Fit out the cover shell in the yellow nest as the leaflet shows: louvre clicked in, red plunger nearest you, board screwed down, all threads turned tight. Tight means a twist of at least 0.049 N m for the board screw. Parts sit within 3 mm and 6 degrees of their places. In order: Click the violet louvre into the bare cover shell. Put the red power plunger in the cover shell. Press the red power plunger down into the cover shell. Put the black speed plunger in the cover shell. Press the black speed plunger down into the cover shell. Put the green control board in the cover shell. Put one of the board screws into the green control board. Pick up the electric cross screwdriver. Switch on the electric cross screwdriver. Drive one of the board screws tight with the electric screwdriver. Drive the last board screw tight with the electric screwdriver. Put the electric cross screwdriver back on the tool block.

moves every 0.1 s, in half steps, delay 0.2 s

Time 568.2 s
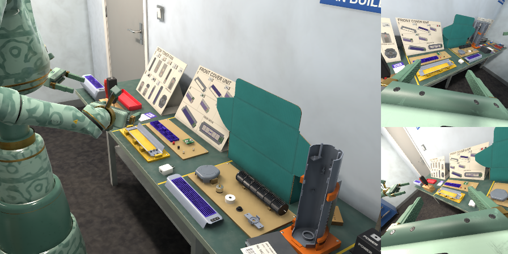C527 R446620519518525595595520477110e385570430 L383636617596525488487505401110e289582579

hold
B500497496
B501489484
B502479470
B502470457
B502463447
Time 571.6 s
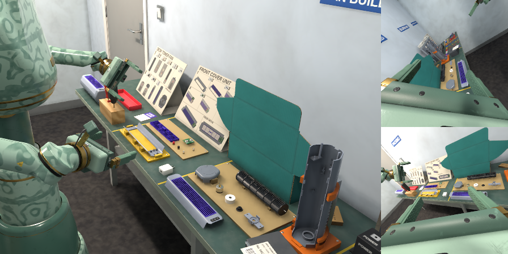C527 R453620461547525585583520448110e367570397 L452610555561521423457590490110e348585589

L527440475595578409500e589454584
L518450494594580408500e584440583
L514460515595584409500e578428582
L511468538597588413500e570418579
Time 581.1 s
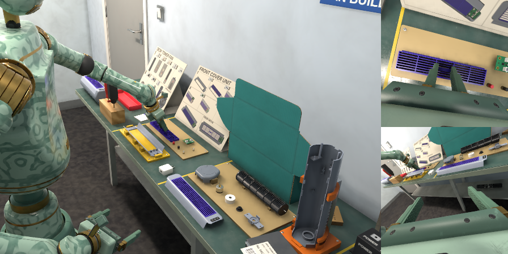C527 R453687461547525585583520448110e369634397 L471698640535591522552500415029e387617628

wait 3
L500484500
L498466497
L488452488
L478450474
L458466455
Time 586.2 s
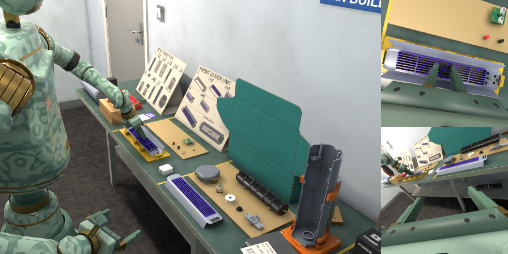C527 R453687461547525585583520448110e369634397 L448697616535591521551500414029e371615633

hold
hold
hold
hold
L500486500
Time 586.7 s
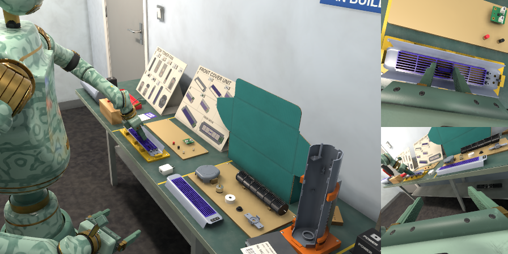C527 R453687461547525585583520448110e369634397 L448697616535591521551500414042e371615633

L504470500500500500474
L523464496500506500500
L548468488500512500500
L575480481500516500500
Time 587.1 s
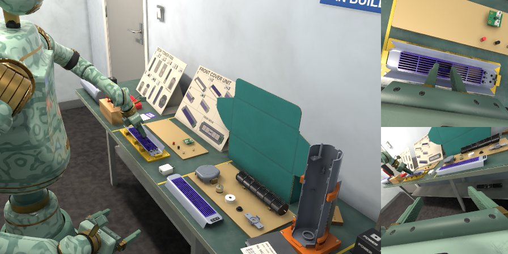C527 R453687461547525585583520448110e369634397 L450692616535591521550500413016e372613634

L587492479498520501500
L592498478498522501500
L590500480500522500500
L575508481500518500500
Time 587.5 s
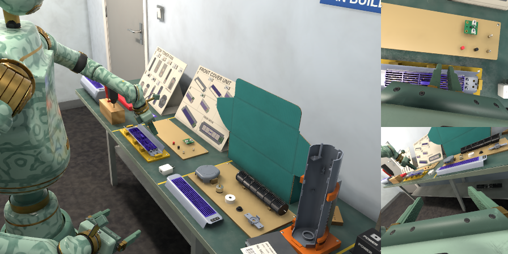C527 R453687461547525585583520448110e369634397 L468690611537592515537500407016e384616630

L556518485500514500500
L528526493
L509524499
L498516501
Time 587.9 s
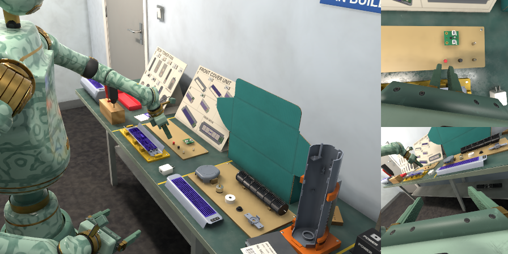C527 R453687461547525585583520448110e369634397 L480693608538592511527500404016e394620623

hold
hold
hold
hold
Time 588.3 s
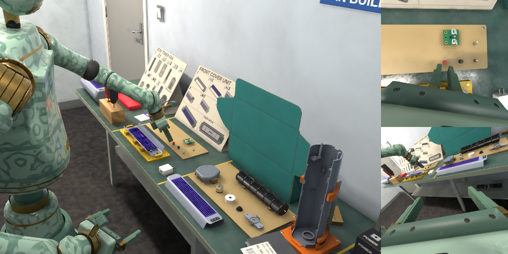C527 R453687461547525585583520448110e369634397 L480695608538592511527500404016e394621623

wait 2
L509502504
L517508506
L522510506
L520510507
L514512504
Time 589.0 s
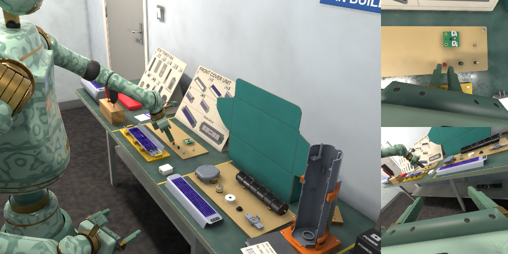C527 R453687461547525585583520448110e369634397 L483697609538592511528500404016e397621621

L505514501
L500508500
hold
hold
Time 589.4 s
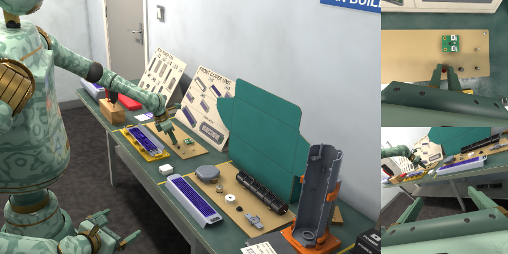C527 R453687461547525585583520448110e369634397 L485699609538592511527500404016e399622619

hold
L500500500500500500484
hold
hold
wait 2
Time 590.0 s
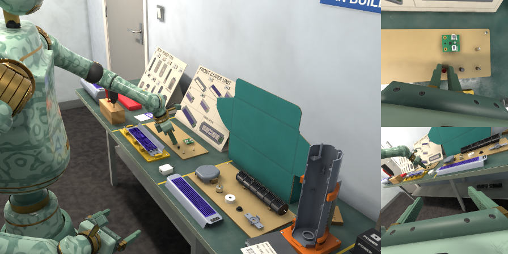C527 R453687461547525585583520448110e369634397 L485700610538592511527500404016e399622619

hold
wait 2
L500482500
L496464498500502500500
L487454482500510500500
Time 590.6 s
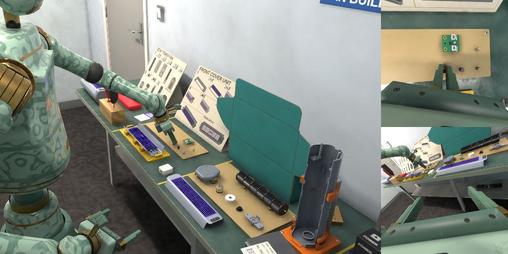C527 R453687461547525585583520448110e369634397 L485697609539592511527500404008e398622619

L474456464500518500500
L462472443500526500500
L452490431500534500500
L446500425498536501500
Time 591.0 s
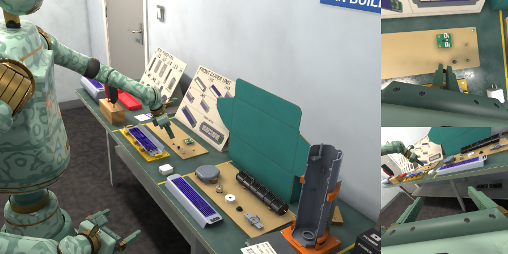C527 R453687461547525585583520448110e369634397 L480690602540591507515500401008e394619624

L447502426498536501500
L453508432498532501500
L460516444500528500500
L476524468500516500500
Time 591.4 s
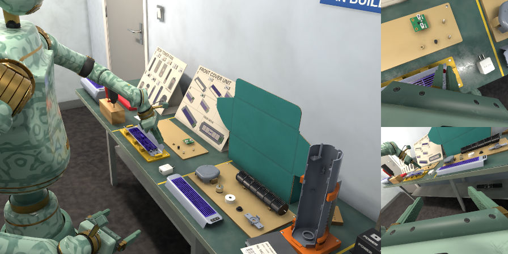C527 R453687461547525585583520448110e369634397 L468690586540591495487500401008e388619627

L490528487
L498518497
L500506500500502500500
L500500500
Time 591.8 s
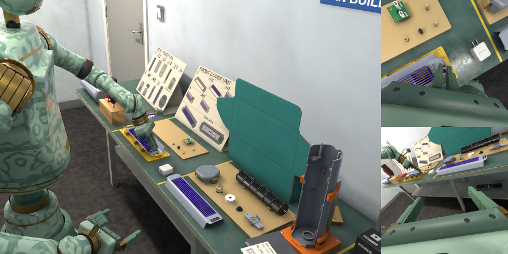C527 R453687461547525585583520448110e369634397 L466695583540591493483500401008e387621625

hold
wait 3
L498508501
L498516501
L498518501
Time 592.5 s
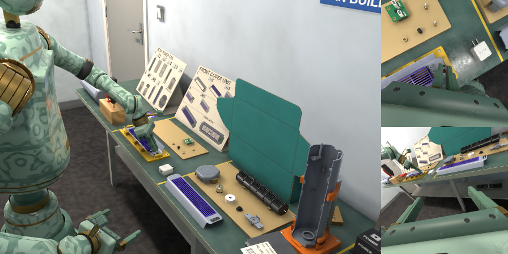C527 R453687461547525585583520448110e369634397 L466695583540591493482500402008e388621625

L500514500
hold
hold
hold
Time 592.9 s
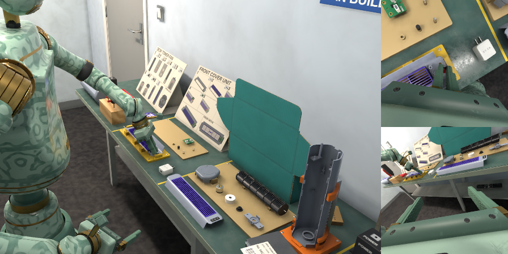C527 R453687461547525585583520448110e369634397 L466698583540591493482500402008e388622624

L500502500500500500510
L500502500500500500504
L500502496
hold
hold
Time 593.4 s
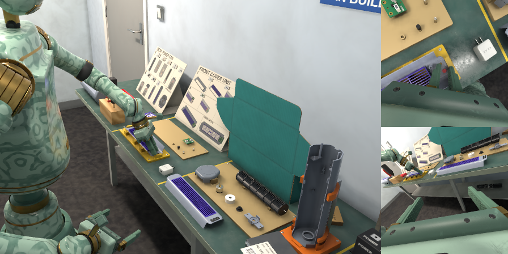C527 R453687461547525585583520448110e369634397 L466699583540591492482500402012e387622625

hold
L502486499
L503470501500498500504
L509460507500490500500
L514462512500482500500
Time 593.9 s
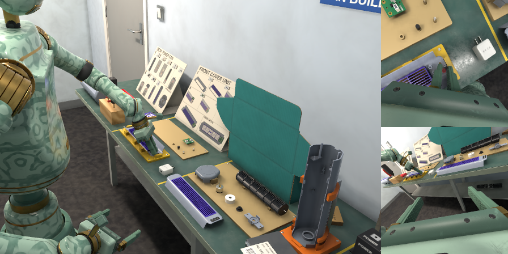C527 R453687461547525585583520448110e369634397 L466697583540591493482500402012e388621625

L524472516500474500500
L530486519500468500500
L531496521501466502500
L528498520500468500500
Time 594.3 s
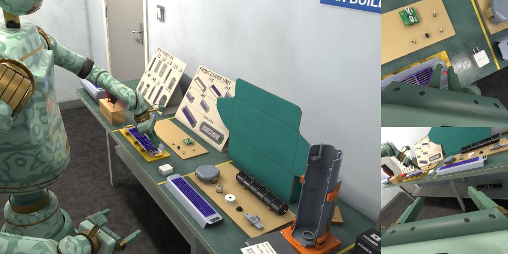C527 R453687461547525585583520448110e369634397 L470690586541591499498500400016e390620625

L529498522500466500500
L529498522500466500500
L528498520500468500500
L528500520502466499500
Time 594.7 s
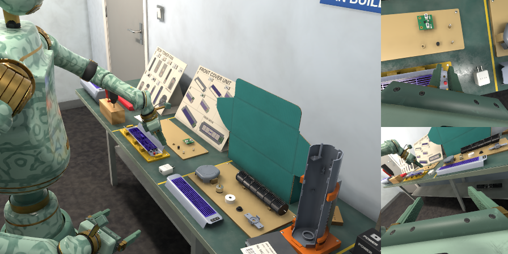C527 R453687461547525585583520448110e369634397 L477690591539592509523500403016e395622621

L528500520502466499500
L528502520500468500500
L525510518500472500500
L518518515500476500500
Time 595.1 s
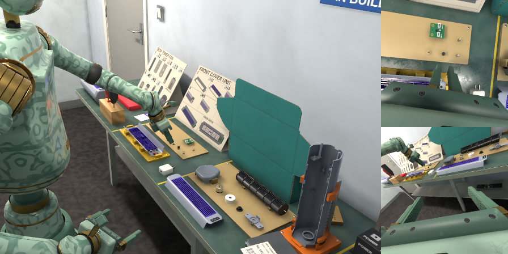C527 R453687461547525585583520448110e369634397 L483690595536592519547500411016e401624616

L510522508
L504522502502496499500
L497516499
hold
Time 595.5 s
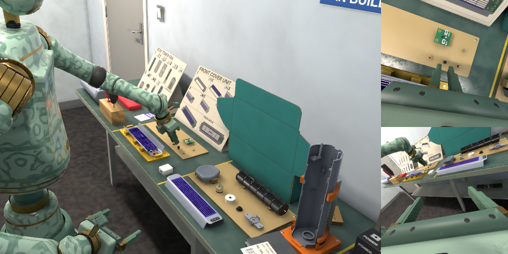C527 R453687461547525585583520448110e369634397 L487694598532592523558500419016e404626612

hold
L500498500
hold
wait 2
L509504507
